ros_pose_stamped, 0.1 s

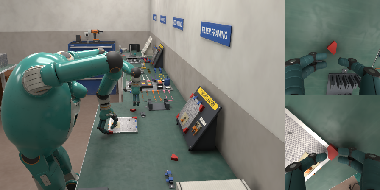R 308 24 21, 10 10 -99, -71 -69 -14, 24, tips 0 -22 130, 12 20 131, -12 20 131. L 469 378 51, -2 14 -99, -7 99 14, 24, tips 0 21 130, 12 -20 131, -12 -20 130. Base. Camera 410 -1377 676, 6 95 -30, 100 -6 0
right_pose: {position: {x: 0.3080, y: 0.0242, z: 0.0211}, orientation: {x: -0.920, y: 0.386, z: -0.026, w: 0.066}}
right_gripper: {position: 0.0244}
right_thumb: {thumb_x: 0.0000, thumb_y: -0.0216, thumb_z: 0.1296}
right_index: {index_x: 0.0115, index_y: 0.0199, index_z: 0.1310}
right_middle: {middle_x: -0.0115, middle_y: 0.0199, middle_z: 0.1313}
left_pose: {position: {x: 0.4687, y: 0.3781, z: 0.0505}, orientation: {x: 0.035, y: -0.997, z: -0.070, w: 0.006}}
left_gripper: {position: 0.0243}
left_thumb: {thumb_x: 0.0000, thumb_y: 0.0214, thumb_z: 0.1298}
left_index: {index_x: 0.0115, index_y: -0.0197, index_z: 0.1311}
left_middle: {middle_x: -0.0115, middle_y: -0.0202, middle_z: 0.1305}
base: {forward: 0.0000, left: 0.0000, turn_left: 0.000}

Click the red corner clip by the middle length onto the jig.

right_pose: {position: {x: 0.3079, y: 0.0240, z: 0.0250}, orientation: {x: -0.920, y: 0.386, z: -0.024, w: 0.057}}
right_gripper: {position: 0.0170}
right_thumb: {thumb_x: 0.0000, thumb_y: -0.0146, thumb_z: 0.1296}
right_index: {index_x: 0.0115, index_y: 0.0149, index_z: 0.1310}
right_middle: {middle_x: -0.0115, middle_y: 0.0139, middle_z: 0.1313}
left_pose: {position: {x: 0.4687, y: 0.3780, z: 0.0505}, orientation: {x: 0.035, y: -0.997, z: -0.070, w: 0.006}}
left_gripper: {position: 0.0242}
left_thumb: {thumb_x: 0.0000, thumb_y: 0.0210, thumb_z: 0.1304}
left_index: {index_x: 0.0115, index_y: -0.0198, index_z: 0.1311}
left_middle: {middle_x: -0.0115, middle_y: -0.0200, middle_z: 0.1308}
base: {forward: -0.0001, left: 0.0001, turn_left: 0.000}
